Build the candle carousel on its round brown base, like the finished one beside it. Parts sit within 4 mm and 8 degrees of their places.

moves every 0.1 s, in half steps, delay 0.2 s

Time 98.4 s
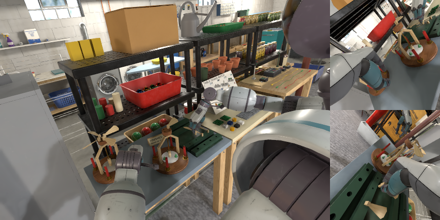C527 R532661496485597518424500436000t521546653i524573655m509554581e654614455 L449652414481594528505529404015t521467653i523416655m509446593e458640264

R453400469500488500500e458466521
R445406463500488500500e449466520
R440412460500488500500e443468518
R434418455502488501500e438470515
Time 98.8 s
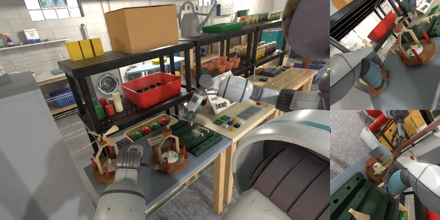C527 R523640491484597517429500429000t521546653i524573655m509555579e645607459 L449652413481594528505529404015t521467653i523416655m509446593e458640264

R430426450502488501500e432472513
R423434445502488501500e425472508
R419442445499488502500e420474505
R414454441499488502500e416478501
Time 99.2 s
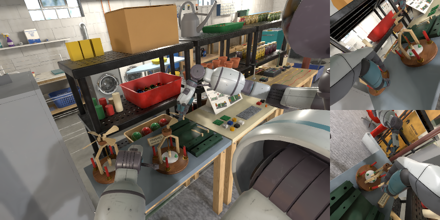C527 R510624481482597517435501424000t521546653i524573655m509555579e632602462 L449652414481594528505529404015t521467653i523416655m509446593e458640264

R413470440502488501500e416484497
R417492444502488501500
R430510453500488503500
R454536467
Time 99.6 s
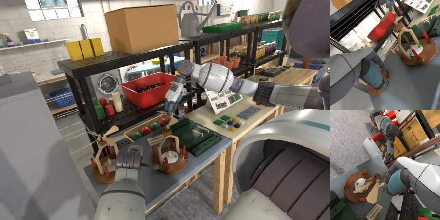C527 R492615469480597515442501418000t521546653i524573655m509555579e614598462 L449652413481594528505529404015t522467653i523416655m509446593e458640264

R477548484502496501500
R493544495
R500530500
R500514500
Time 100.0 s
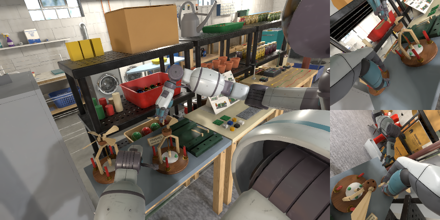C527 R484622463479597515446501416000t521546653i524573655m509555579e609602459 L449652413481594528505529404015t521467653i523416655m509446593e458640264

hold
hold
hold
R502502504495504504500
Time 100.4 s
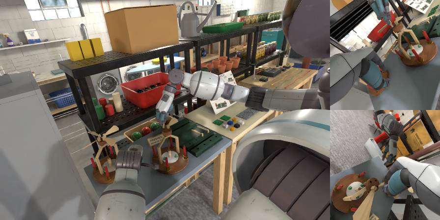C527 R483625463478597515446501416000t521546653i524573655m509555579e609603459 L449652413481594528505529404015t521467653i523416655m509446593e458640264

R503504507488508506500
R504506505488508506500
R502508504492506504500
R499508502
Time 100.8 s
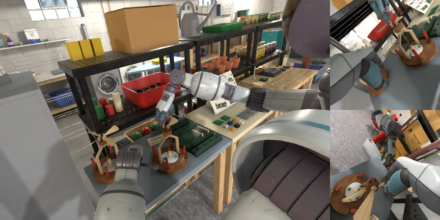C527 R484626464476597511443495418000t521546653i524573655m509555579e611606458 L449652413481594528505529404015t521467653i523416655m509446593e458640264

R500508500
R500510497
R500510500t503509497m500501500
R500508500
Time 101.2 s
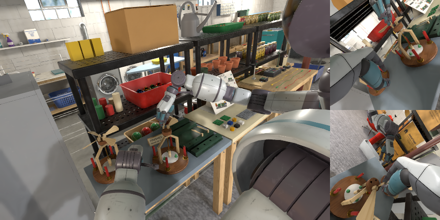C527 R484627464475596509442493419000t521546653i524573655m509555579e612607458 L449652413481594528505529404015t521467653i523416655m509446593e458640264

hold
hold
hold
R500512500
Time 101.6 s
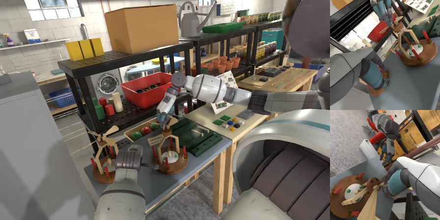C527 R484628464475596509442493419000t522546653i524573655m509556579e612607458 L449652414481594528505529404015t521467653i523416655m509446593e458640264

R500524500500502500500e508508499
R502522501500508500500e514508500
R502506501500518500500e520506502
R503500502500528500500
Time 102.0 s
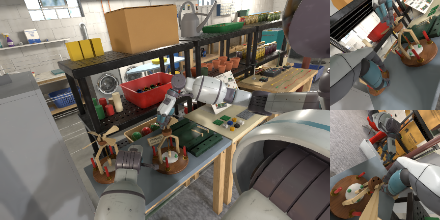C527 R484632464475596510440493420000t522546653i524573655m509556579e613609457 L449652413481594528505529404015t521467653i523416655m509446593e458640264

R503500502500534500500
R505500503500538500500
R504500501500540500500
R504500501502540501500
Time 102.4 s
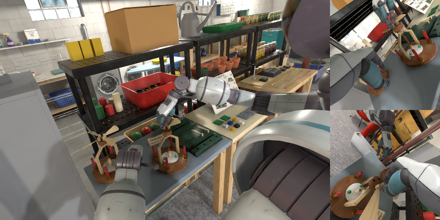C527 R485632465479597515424493435000t522546653i524573655m509556579e619610458 L449652413481594528505529404015t521467653i523416655m509446593e458640264

R504500501502538501500
R504500501502538501500
R506500502500540500500e519500501
R504500501500540500500
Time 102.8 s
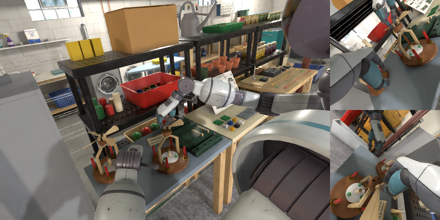C527 R486632465484596521409494459000t522546653i524573655m509556579e624611458 L449652413481594528505529404015t521467653i523416655m509446593e458640264

R504500501500540500500
R504502498500538500500
R504500498502538501500
R504500498502540501500
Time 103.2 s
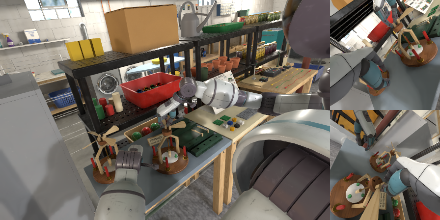C527 R487632465490597524401494486000t522546653i524573655m509556579e625612458 L449652413481594528505529404015t521467653i523416655m509446593e458640264

R506500499501540498500
R506500499501540498500
R504500498501538498500
R502500497500538500500
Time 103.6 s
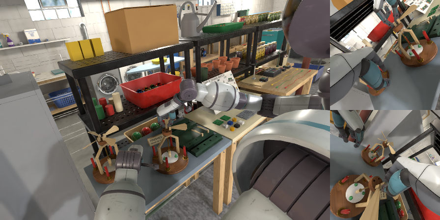C527 R488632465498597526401494514000t522546653i524573655m509556579e623614456 L449652413481594528505529404015t521467653i523416655m509446593e458640264

R502500497500540500500e475504494
R503500495501540498500
R505500496501538498500t502507498i501492497
R502502497501532498500t500502499i500497499
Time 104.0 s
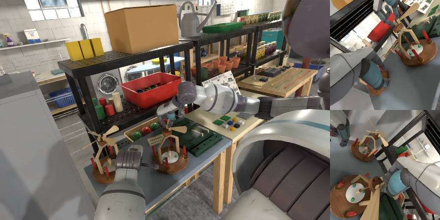C527 R489632465505597525409494541000t522546653i524573655m509556579e619616455 L449652414481594528505529404015t521467653i523416655m509446593e458640264

R501502498501524498500t500499500i500501500
R501500498501514498500
Ri500501500
Rt500499500i500501500
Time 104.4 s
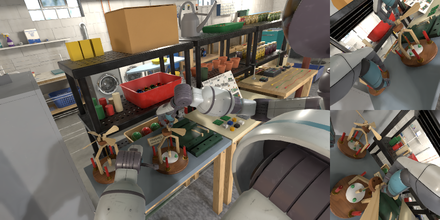C527 R490632464510597524418494556001t522544653i524575655m509556579e614617453 L449652413481594528505529404015t521467653i523416655m509446593e458640264

Rt501497500i500503500
Rt500495500i499505500
Rt500495500i499503500m500500501
Rt499496500m500499506
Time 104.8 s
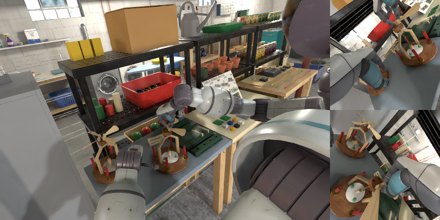C527 R490632464510596525418494557005t522542653i524578655m509556579e614617453 L449652414481594528505529404015t521467653i523416655m509446593e458640264

Rm500498509
Rt500498500m500500507
R500498500m499501505
R500482500m499501504
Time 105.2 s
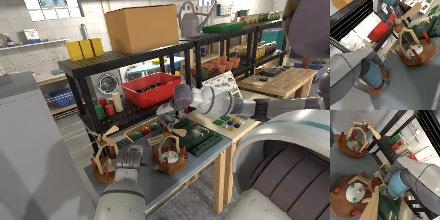C527 R490632464510596525418494557008t522538653i523579655m509555586e614617453 L449652413481594528505529404015t521467653i523416655m509446593e458640264

R502464501500498500500i500501500
R509450509500492500500
R520450517500484500500m500500502
R543464533498474499500e560472523
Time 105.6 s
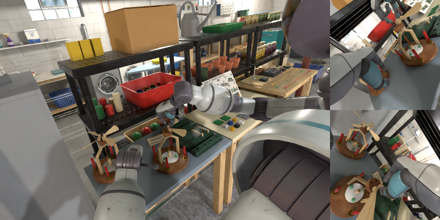C527 R491626465509596525416494555010t522537653i523580655m508555590e614614455 L449652413481594528505529404015t521467653i523416655m509446593e458640264

R566484549498464496500m500499502
R580504560497460498500
R585520563498458499500m500499501
R582534564498458499500t500499501
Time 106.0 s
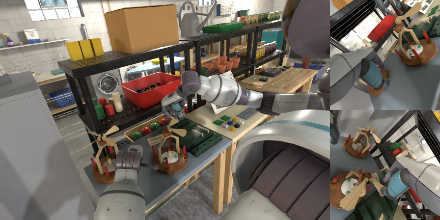C527 R502621473505596526406496535010t522537653i523580655m508555592e629610459 L449652413481594528505529404015t521467653i523416655m509446593e458640264

R581542562497460498500
R577550560497460498500
R576556559497460498500
R573562557498458499500
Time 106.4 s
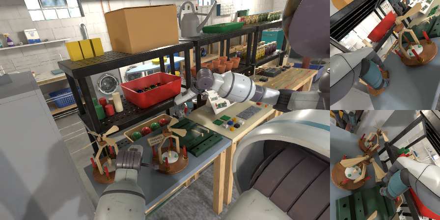C527 R518629485499597526400498506011t522536654i523580655m508554593e651610458 L449652413481594528505529404015t521467653i523416655m509446593e458640264

R572566554498458499500
R567572550497460498500
R562576547497460498500
R555582544498460496500
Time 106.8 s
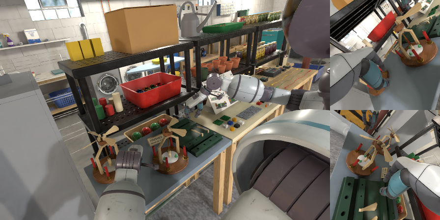C527 R532642496493597523403498477011t522536654i523580655m508554593e663611455 L449652413481594528505529404015t521467653i523416655m509446593e458640264

R548588539500458497500e502512494
R540592533500460497500
R533596526500464497500
R521596515500474497500
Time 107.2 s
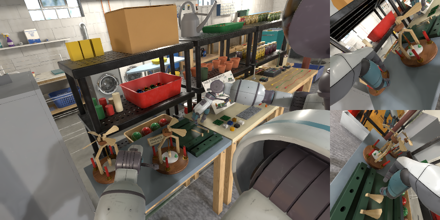C527 R543662505487597519415499448011t522536654i523580655m508554593e664614453 L449652414481594528505529404015t521467653i523416655m509446593e458640264

R511588508500484497500
R503568502
R500546500
R500520500
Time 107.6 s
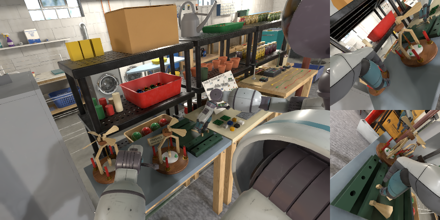C527 R545677506487598517421499439011t522536654i523580655m508554593e660620451 L449652414481594528505529404015t521467653i523416655m509446593e458640264

hold
hold
R500504500t500503500i500499500
R500508500t500506499i500496500
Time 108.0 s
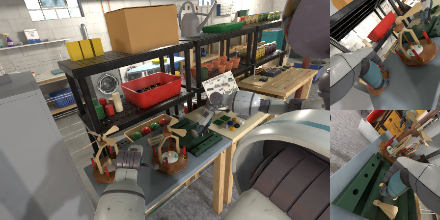C527 R545680506487598517420500439011t522536654i523580655m508554593e659621450 L449652413481594528505529404015t521467653i523416655m509446593e458640264

hold
Rt499505500i500495500
Ri501495500
Rt500503500i501495500
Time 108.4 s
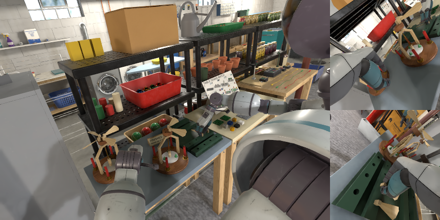C527 R545681506487598517420500440003t522542653i524576655m508554593e659621450 L449652414481594528505529404015t521467653i523416655m509446593e458640264

Rt500505500i500495500
Rt500502499i500498499
Rt501506498i501494498m500500498
Rt501510496i502490496m500499496
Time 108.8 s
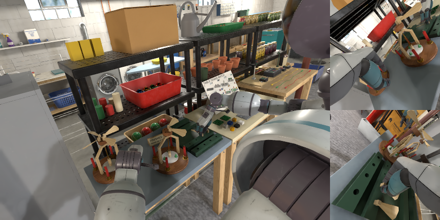C527 R545681506487598517420500440000t521544654i524573655m508554593e659621450 L449652413481594528505529404015t521467653i523416655m509446593e458640264

Rt501512496i502489496
R500498500m500500496
R500488500m500500496
R500474500m500500496
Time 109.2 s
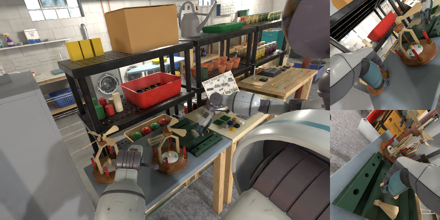C527 R545681506487598517420500440000t521545653i524572654m508554589e659621450 L449652414481594528505529404015t521467653i523416655m509446593e458640264

R500460500m500500496e509480509
R497448498500498500500e507476510
R490428493502494501500m500500496e502472514
R482412487502492501500e496470517
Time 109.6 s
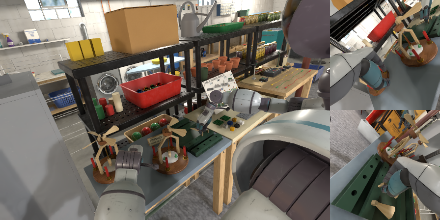C527 R545674506487598518421500439000t521545653i524572654m508554584e660618452 L449652414481594528505529404015t521467653i523416655m509446593e458640264

R469402478502490501500t502510497m500500497e486468520
R459402468500488500500m500501498e473470520
R449408461500486500500e464474519
R443412459500488503500m500502498e459474520
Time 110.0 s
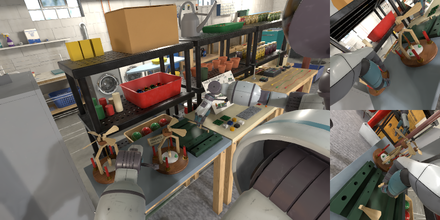C527 R539655502485597518425500434000t521545653i524572654m508554580e658612455 L449652413481594528505529404015t521467653i523416655m509446593e458640264

R438420456500488503500
R435424454502488501500
R432430451500488500500
R428432446500488500500
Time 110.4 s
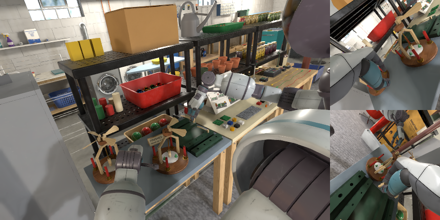C527 R527638493482597517431500428000t521545653i524572654m508556578e649607459 L449652414481594528505529404015t521467653i523416655m509446593e458640264

R425436444500488503500
R423442443500488503500e433476511
R420448443502488501500
R419452442502488501500
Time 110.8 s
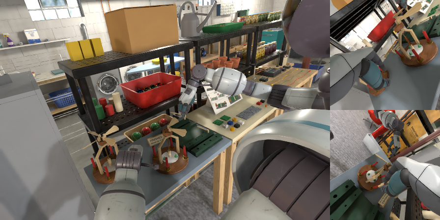C527 R512625482480597516437500422000t521545653i524572654m508556578e636603461 L449652414481594528505529404015t521467653i523416655m509446593e458640264

R416462438500488503500
R416472438500486503500
R423490443502488501500
R434508451502488501500t503511497e440496491
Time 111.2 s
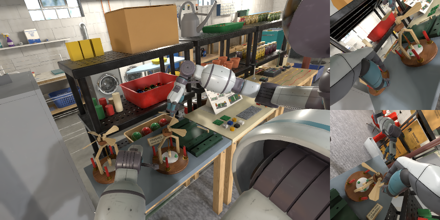C527 R495617469477596515445500417000t521545653i524572654m508556578e619600462 L449652413481594528505529404015t521467653i523416655m509446593e458640264

R457532467
R477540484500496503500
R493540495
R500526500
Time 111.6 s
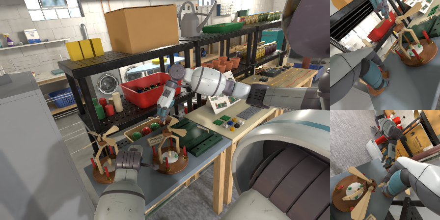C527 R485621462476596515449501414000t521545653i524572654m508556578e611601460 L449652413481594528505529404015t521467653i523416655m509446593e458640264

R502512501
hold
hold
hold
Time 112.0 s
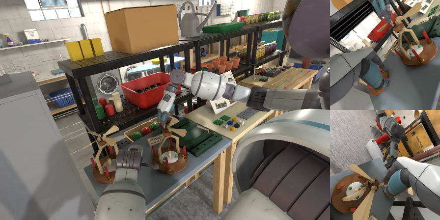C527 R485625462476596515450500414000t521545653i524572654m508556578e611603459 L449652414481594528505529404015t521467653i523416655m509446593e458640264

R499502502497506500500
R499504502494512501500
R500506503495512504500
R502508501496508502500
R500510500499504502500
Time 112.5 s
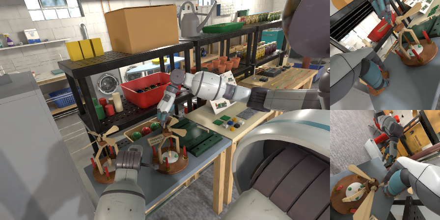C527 R485625462476596514445498416000t521545653i524572654m508556578e613605459 L449652414481594528505529404015t521467653i523416655m509446593e458640264

R500508500
R500510500
R500510500
hold
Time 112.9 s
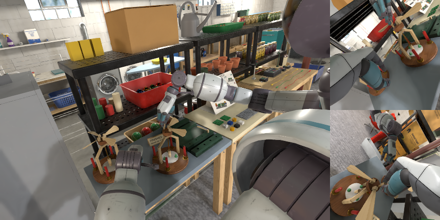C527 R485627462475596513443497418000t521545653i524572654m508556578e613606458 L449652413481594528505529404015t521467653i523416655m509446593e458640264

hold
hold
R500514500
R500524500500502500500
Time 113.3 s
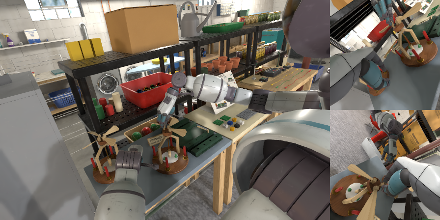C527 R485628462475596513443497418000t521545653i524572654m508556578e614607458 L449652414481594528505529404015t521467653i523416655m509446593e458640264

R502522501498510499500
R500506503497518500500
R501500506500528500500
R501500506500536500500
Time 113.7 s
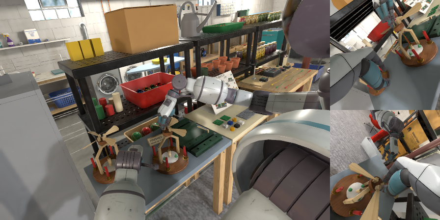C527 R485632462476596514439497420000t521545653i524572654m508556578e615609458 L449652414481594528505529404015t521467653i523416655m509446593e458640264

R502500504498540499500e528500505
R502500504497542500500
R503500507499542502500
R502500504500540500500
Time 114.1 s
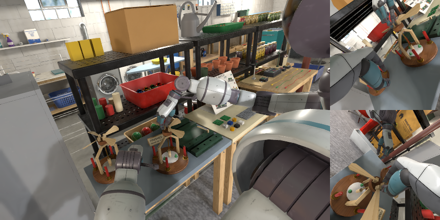C527 R485632464482596519419496441000t521545653i524572654m508556578e620609458 L449652413481594528505529404015t521467653i523416655m509446593e458640264

R502500504500540500500
R503500502500540500500
R503502502500540500500
R503500502500540500500
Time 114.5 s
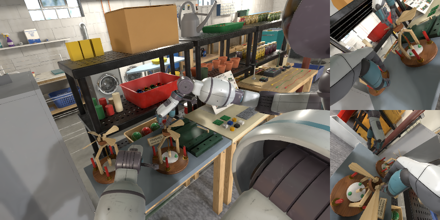C527 R486632465487597522407496464000t521545653i524572654m508556578e623610458 L449652413481594528505529404015t521467653i523416655m509446593e458640264

R503500502500540500500
R502500501500542500500
R503500500500542500500
R503500500500540500500
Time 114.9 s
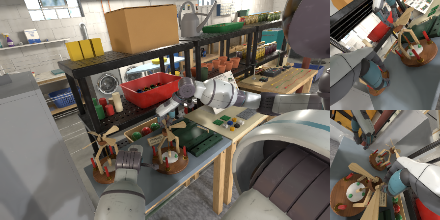C527 R487632465494597525400496491000t521545653i524572654m508556578e623612457 L449652413481594528505529404015t521467653i523416655m509446593e458640264

R504500501501540498500
R504500501501542498500e479502495
R504500498501542498500
R502500497500540500500
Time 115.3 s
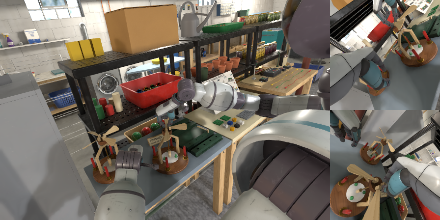C527 R488632466502597525402497521000t521545653i524572654m508556578e620614456 L449652413481594528505529404015t521467653i523416655m509446593e458640264

R502502497500540500500
R504500498501540498500t503508498i501492498
R502500497501534498500t501503499i500497499
R501500498501526498500t500499500i500501500
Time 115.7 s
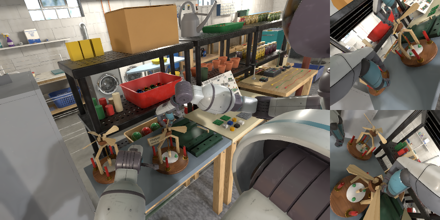C527 R489632465508597523412496548000t521545653i524572654m508556578e614615454 L449652413481594528505529404015t521467653i523416655m509446593e458640264

hold
R500500500501504498500t500499500i500501500
Rt500499500i500501500
Rt500497500i500503500
